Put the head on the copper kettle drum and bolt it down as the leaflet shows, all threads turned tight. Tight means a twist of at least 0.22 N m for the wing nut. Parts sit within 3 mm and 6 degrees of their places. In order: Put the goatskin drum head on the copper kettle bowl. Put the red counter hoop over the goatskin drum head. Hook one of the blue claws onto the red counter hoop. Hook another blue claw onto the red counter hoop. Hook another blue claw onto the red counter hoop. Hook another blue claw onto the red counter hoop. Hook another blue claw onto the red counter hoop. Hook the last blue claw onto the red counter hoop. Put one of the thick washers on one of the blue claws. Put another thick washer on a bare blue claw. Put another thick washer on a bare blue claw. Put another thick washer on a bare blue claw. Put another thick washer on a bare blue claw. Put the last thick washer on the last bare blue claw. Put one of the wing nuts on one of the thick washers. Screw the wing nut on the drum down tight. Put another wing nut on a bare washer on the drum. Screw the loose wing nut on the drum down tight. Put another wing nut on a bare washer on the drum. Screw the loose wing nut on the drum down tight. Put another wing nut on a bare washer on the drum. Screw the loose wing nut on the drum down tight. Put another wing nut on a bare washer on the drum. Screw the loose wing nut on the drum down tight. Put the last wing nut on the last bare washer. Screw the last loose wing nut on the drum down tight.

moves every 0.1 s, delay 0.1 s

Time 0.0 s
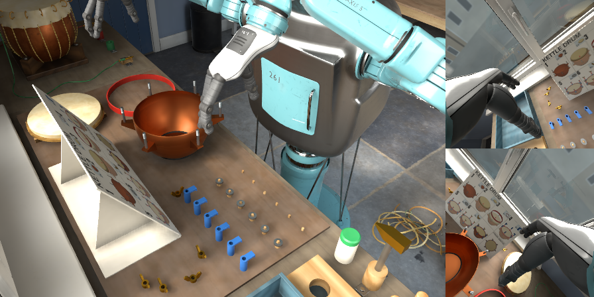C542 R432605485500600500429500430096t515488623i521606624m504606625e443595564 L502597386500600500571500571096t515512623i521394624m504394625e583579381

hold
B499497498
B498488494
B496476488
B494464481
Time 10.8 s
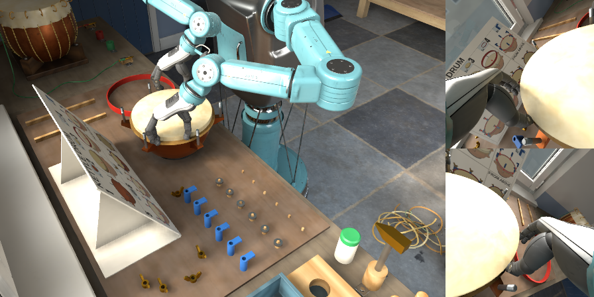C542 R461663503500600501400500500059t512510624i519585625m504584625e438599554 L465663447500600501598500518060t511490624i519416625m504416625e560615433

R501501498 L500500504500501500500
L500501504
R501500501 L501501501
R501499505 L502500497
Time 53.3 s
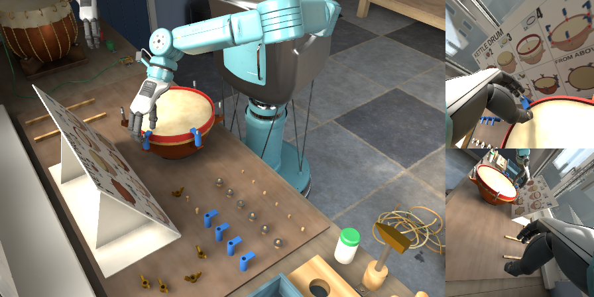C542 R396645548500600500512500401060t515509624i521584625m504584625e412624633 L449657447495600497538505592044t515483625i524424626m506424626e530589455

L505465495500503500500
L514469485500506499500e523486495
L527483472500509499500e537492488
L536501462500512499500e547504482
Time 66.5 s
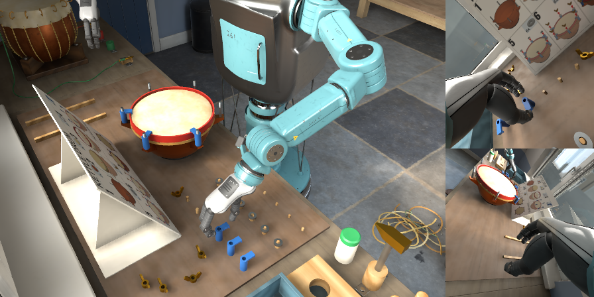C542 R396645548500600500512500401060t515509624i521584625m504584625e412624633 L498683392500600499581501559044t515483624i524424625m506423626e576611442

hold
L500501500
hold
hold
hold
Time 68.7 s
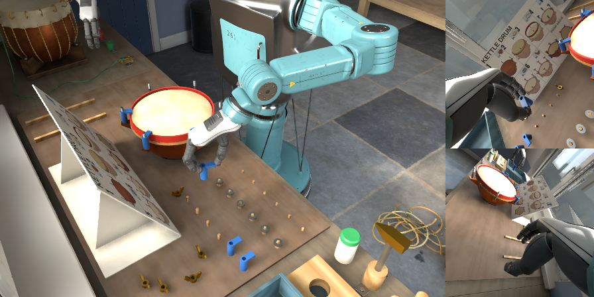C542 R396645548500600500512500401060t515509624i521584625m504584625e413624633 L489647410499600499596501529028t515475624i523433625m506432625e579600444

L473481552501521500500
L472485553501522500500
L472488554500522500500
L472489554500522500500e476491500
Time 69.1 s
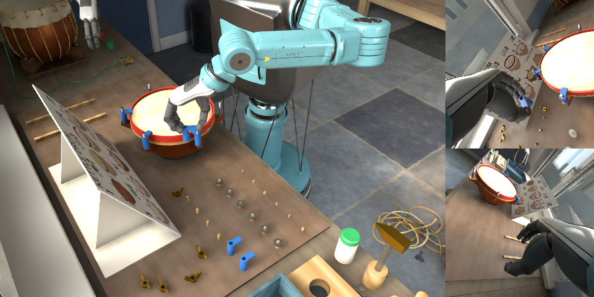C542 R396645548500600500512500401060t515509624i521584625m504584625e412624633 L478640432499600500600501497028t515475624i523433625m506432625e573596444

L472490554501523500500
L472490553501523500500
L472492553500522500500
L471492554500521500500e461493506
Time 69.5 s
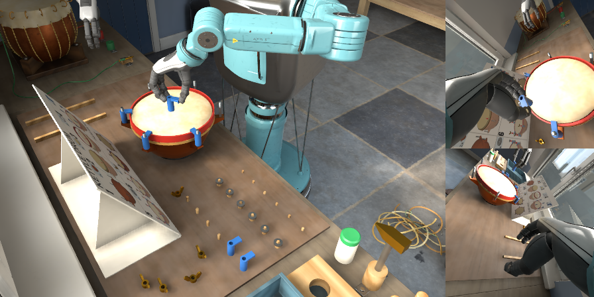C542 R396645548500600500512500401060t515509624i521584625m504584625e413624633 L467636455500600500594500465028t515475624i523433625m506432625e562593445

Re500502500 L471492555501520500500e460493508
L471494555501519500500e458495511
L471498554500518500500e457499513
L473500552500516501500e458500515
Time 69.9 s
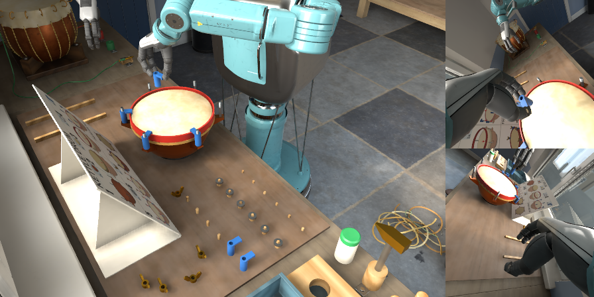C542 R396645548500600501512500401060t515509624i521584625m504584625e412624633 L455633479500600500579500439028t515475624i523433625m506432625e545591448

L476506549500514500500e462503516
L479513539500511500500e468507514
L485520529501508501500e475511510
L491524517501506501500e485512505
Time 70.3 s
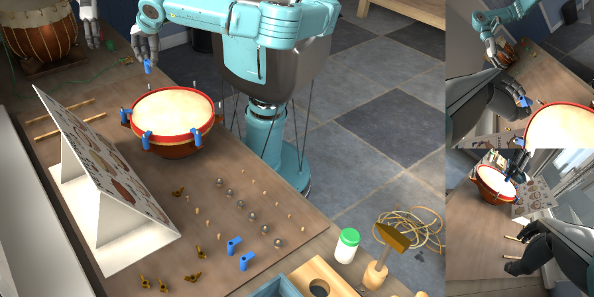C542 R396645548500600500512500401060t515509624i521584625m504584625e412624633 L446636498500600500566500425028t515475624i523432625m506432625e528592455

L496521507e493511501
L499515502500502500500
L500507500
hold
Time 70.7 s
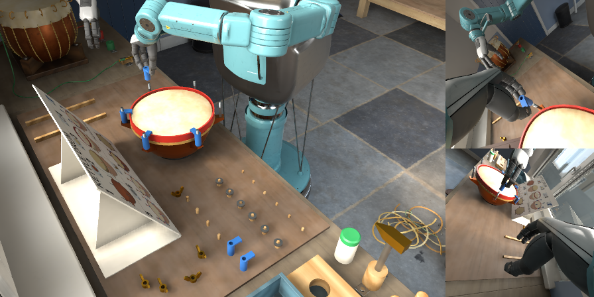C542 R396645548500600500512500401060t515509624i521584625m504584625e412624633 L444644501500600500562501422028t515475624i523433625m506432625e524597457

hold
L501502499500499501500
L502505499
L502506499
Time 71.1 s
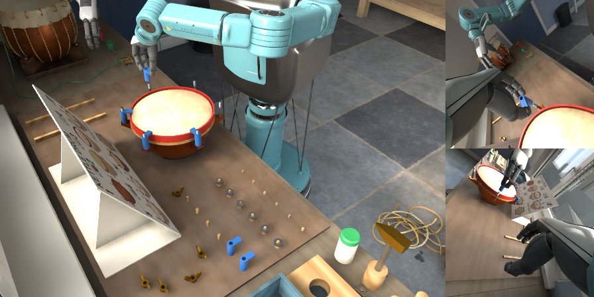C542 R396645548500600500512500401060t515509624i521584625m504584625e412624633 L444645501499600500563501422028t515475624i523433625m506432625e525597456

L501506500
L500506500
L500507500
L500510500
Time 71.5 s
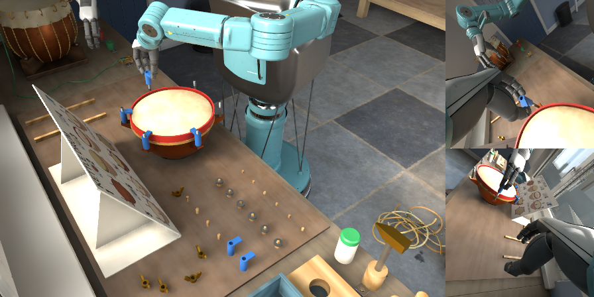C542 R396645548500600500512500401060t515509624i521584625m504584625e412624633 L445648501499600500563501422028t515475624i523433625m506432625e525598456

L500515500
L500518500
L500519500
L500516500e501505499
